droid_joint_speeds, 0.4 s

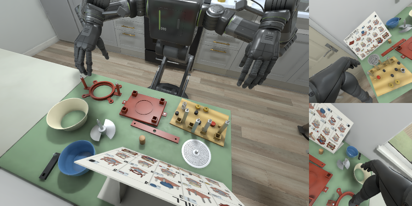R joints 97 30 -62 91 -123 95 -129, 603 -132 241, 0 0 -100, 100 0 0, 96, tips 15 -12 123, 21 106 124, 4 106 125, -13 107 122, -28 104 102. L joints 79 71 -32 111 76 -97 30, 469 383 273, 0 0 -100, -100 0 0, 96, tips 15 12 123, 21 -106 124, 4 -106 125, -13 -107 122, -28 -104 102. Torso joints 191. Base. Camera 950 245 562, -60 -23 -76, -39 92 3

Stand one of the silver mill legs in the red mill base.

[0.00, 0.01, 0.01, 0.04, 0.00, 0.02, 0.02, 0.00, 0.000, 0.000, 0.000, 0.000, 0.000, 0.000, 0.000, 0.000, 0.000, 0.000, 0.000, 0.000, 0.000, 0.000, 0.000, 0.00, 0.03, 0.01, 0.03, 0.02, 0.00, 0.01, 0.00, 0.000, 0.000, 0.000, 0.000, 0.000, 0.000, 0.000, 0.000, 0.000, 0.000, 0.000, 0.000, 0.000, 0.000, 0.000, 0.000, 0.206, -0.014, 0.141]
